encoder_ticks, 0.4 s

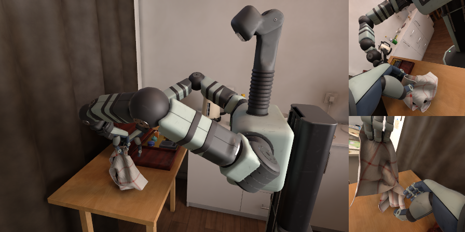R joints 116 34 51 98 22 -11 -35, 541 -65 133, -23 36 -90, 90 43 -5, 39, tips 13 13 104, 18 65 105, 3 65 105, -10 66 102. L joints 127 17 40 75 9 -69 -104, 518 69 227, -1 0 -100, 39 92 -1, 0, tips 13 -36 102, 17 -48 104, 4 -50 104, -11 -47 102. Torso joints 720. Base. Camera 147 720 637, 24 -91 -34, -97 -25 1
3369,2439,2634,3166,2302,1928,1649,39,13,13,104,18,65,105,3,65,105,-10,66,102,3495,2244,2499,2896,2148,1263,868,0,13,-36,102,17,-48,104,4,-50,104,-11,-47,102,720,0,0,2048

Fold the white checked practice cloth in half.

3320,2532,2641,3214,2217,1914,1645,40,13,13,104,18,65,105,3,65,105,-10,66,102,3514,2187,2481,2831,2088,1104,794,0,13,-38,101,17,-46,104,4,-49,104,-11,-47,102,720,0,0,2048
